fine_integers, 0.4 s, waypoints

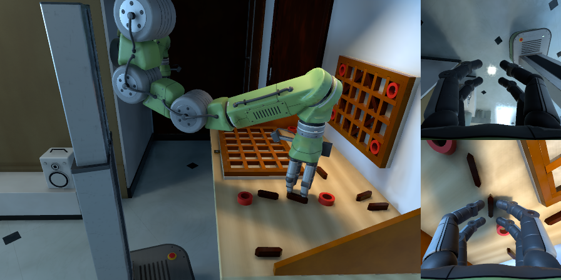R 412 -444 45, -1 1 -100, 73 69 0, 19, tips 19 -18 146, 18 18 146, -18 18 146, -18 -18 147. L 205 480 58, 1 0 -100, -18 -98 0, 30, tips 18 23 147, 18 -23 147, -18 -23 147, -18 23 147. Base. Camera 21 -927 445, 27 86 -43, 96 -29 1
41220,-44396,4459,-12424,-28767,-31,1920,1864,-1769,14639,1842,1751,14632,-1842,1761,14634,-1842,-1839,14683,20473,48023,5756,-31265,2902,-89,3001,1842,2302,14668,1842,-2298,14668,-1842,-2298,14668,-1842,2298,14667,0,0,0

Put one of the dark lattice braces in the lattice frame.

41224,-44397,1932,-12439,-28773,-45,1944,1863,-1788,14645,1842,1785,14643,-1842,1795,14645,-1842,-1805,14613,20474,48017,5759,-31266,2903,-102,2984,1842,2266,14687,1842,-2262,14694,-1842,-2262,14694,-1842,2262,14693,5,8,-1
